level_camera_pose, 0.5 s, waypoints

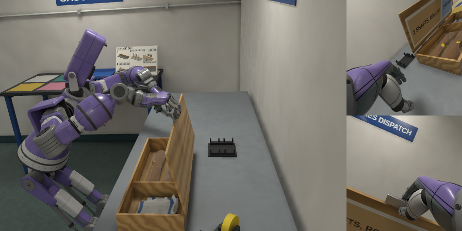R -24 442 1137, 55 82 16, 83 -53 -17, 8, tips 15 35 124, 21 57 125, 4 59 126, -13 58 122. L -99 614 1632, 5 99 -9, -86 9 51, 52, tips 15 -13 124, 21 -80 125, 4 -81 125, -13 -80 122. Base. Camera 1628, -2 37 93, 100 6 0
R494610534555582516583447483008t500500500i500500500m500500500r500500500 L475654658505599491414509551052t500500500i500500500m500500500r500500500 B500500500

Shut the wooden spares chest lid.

R488612535558579519581444484012t500498501i500503500m500501500r500503500
